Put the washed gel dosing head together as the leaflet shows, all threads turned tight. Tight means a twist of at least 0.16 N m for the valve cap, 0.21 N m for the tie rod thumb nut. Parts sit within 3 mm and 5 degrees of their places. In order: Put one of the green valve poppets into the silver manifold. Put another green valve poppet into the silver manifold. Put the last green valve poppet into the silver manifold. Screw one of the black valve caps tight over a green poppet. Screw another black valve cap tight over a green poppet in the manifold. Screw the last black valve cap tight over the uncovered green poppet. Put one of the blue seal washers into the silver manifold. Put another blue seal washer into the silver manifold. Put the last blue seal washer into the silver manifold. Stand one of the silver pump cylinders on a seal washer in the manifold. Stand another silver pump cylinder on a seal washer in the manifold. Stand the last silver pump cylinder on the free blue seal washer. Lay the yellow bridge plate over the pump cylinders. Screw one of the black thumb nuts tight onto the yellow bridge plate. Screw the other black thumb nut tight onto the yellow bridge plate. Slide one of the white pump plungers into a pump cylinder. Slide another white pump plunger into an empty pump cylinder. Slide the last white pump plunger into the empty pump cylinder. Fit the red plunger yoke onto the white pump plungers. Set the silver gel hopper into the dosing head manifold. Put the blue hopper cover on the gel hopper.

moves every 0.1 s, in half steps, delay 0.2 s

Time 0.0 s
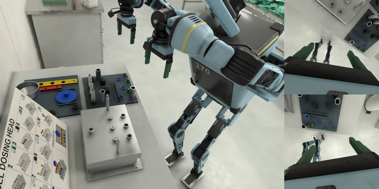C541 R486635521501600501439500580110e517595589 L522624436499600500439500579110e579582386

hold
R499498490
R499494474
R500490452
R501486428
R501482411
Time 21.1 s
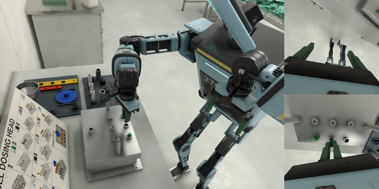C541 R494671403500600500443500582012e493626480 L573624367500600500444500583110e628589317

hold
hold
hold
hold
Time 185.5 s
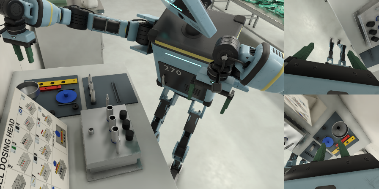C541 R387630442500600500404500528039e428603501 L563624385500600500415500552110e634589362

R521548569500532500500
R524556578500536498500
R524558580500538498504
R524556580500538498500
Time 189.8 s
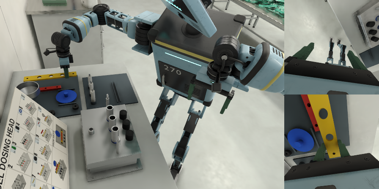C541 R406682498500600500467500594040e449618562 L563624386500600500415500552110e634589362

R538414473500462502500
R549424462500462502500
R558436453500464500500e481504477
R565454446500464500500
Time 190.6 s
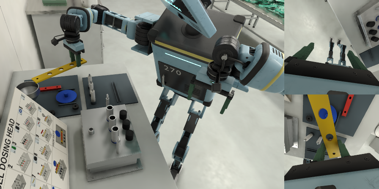C541 R431656478500600501421499561040e443617554 L563624386500600500415500552110e634589362

R571486431498462500500
R568486428498464500500
R566486426498464500500
R562484423500464500500e464484407
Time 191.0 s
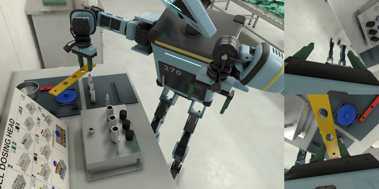C541 R444653465500600500408500539040e435615540 L563624386500600500415500552110e634589362

R561484421500462500500e469478399
R555484418498464500500
R553486416498464500500
R553486416498464500500
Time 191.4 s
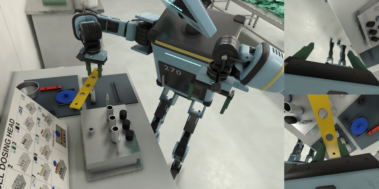C541 R457650448500600501401500513040e428611518 L563624386500600500415500552110e634589362

R551488416498464500500
R549492414496464499500
R547500417496466499500e514490407
R539514434498472500500
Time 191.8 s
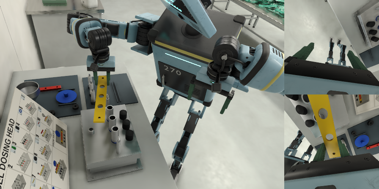C541 R468648430500600501401500485040e428609494 L563624386500600500415500552110e634589362

R528522455498482500500
R513526477498492500500
R503520494
R500514500
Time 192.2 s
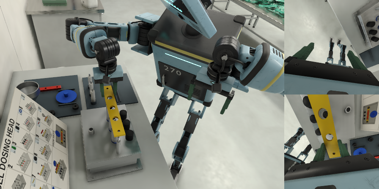C541 R474653419500600501404500471040e431609482 L563624386500600500415500552110e634589362

R500508500
hold
hold
hold
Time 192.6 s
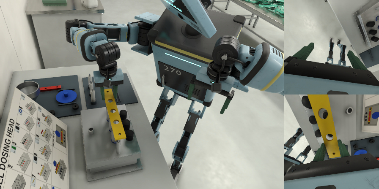C541 R474654419500600501404500471040e431610482 L563624386500600500415500552110e634589362

R498498502
R498500504498500500500
R496504503
R498506502
R500508502
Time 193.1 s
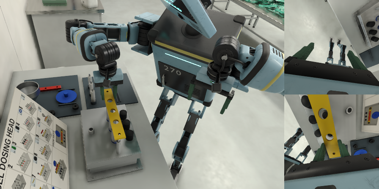C541 R474655420500600500404500471040e430611483 L563624386500600500415500552110e634589362

R500508500
R500510500
R500510500
R500508500
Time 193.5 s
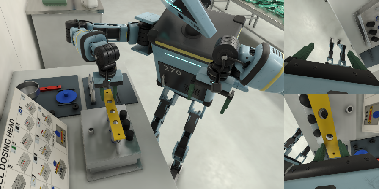C541 R474657420500600500404500471040e430612483 L563624386500600500415500552110e634589362

R500508500
R500510500
R500510500
R500508498
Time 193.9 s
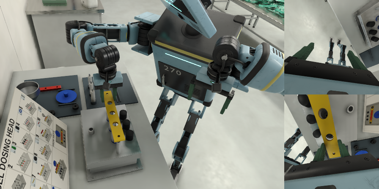C541 R474659420500600500404500471040e430613484 L563624386500600500415500552110e634589362

R500508498
R500508500
R500510500
R500510500
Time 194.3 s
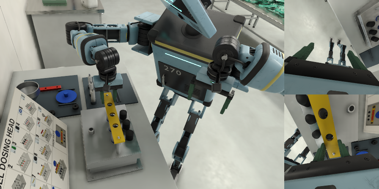C541 R474661420500600500404500471040e430614484 L563624386500600500415500552110e634589362

R500514500
R500516500
R498500500
hold
